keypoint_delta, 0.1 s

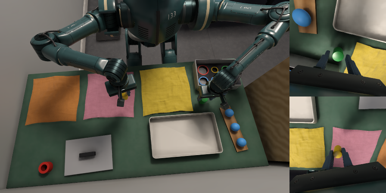R -99 653 249, 0 100 -2, -94 -1 -33, 25. L 290 751 264, 1 100 0, -100 1 -8, 50. Base. Camera 798, -1 94 34, 100 1 0

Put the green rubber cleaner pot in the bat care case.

R500500500496500499504500502 L499511501500499500500499500 B500500500
